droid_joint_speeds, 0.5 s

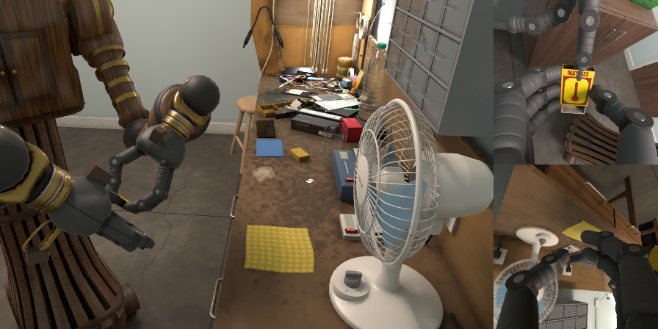R joints 54 -13 61 31 -101 -163, 712 32 204, 9 64 -76, -99 -1 -12, 14, tips 0 -17 145, 23 15 146, 0 15 146, -23 102 129. L joints 34 1 95 -124 110 -111, 597 61 206, 7 -78 -63, -79 -43 44, 30, tips 0 24 145, 23 -23 146, 0 -24 146, -23 -24 146. Torso joints 688. Camera 1175 -144 596, -67 56 -49, 64 77 1

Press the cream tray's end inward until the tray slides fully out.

[-0.10, -0.05, 0.10, -0.05, 0.00, 0.00, 0.89, 0.000, 0.000, 0.000, 0.000, 0.000, 0.000, 0.000, 0.000, 0.000, 0.000, -0.001, 0.002, 0.00, 0.00, 0.00, 0.00, 0.00, 0.00, 0.88, 0.000, 0.000, 0.000, 0.000, 0.000, 0.000, 0.000, 0.000, 0.000, 0.000, 0.000, 0.000, 0.000]
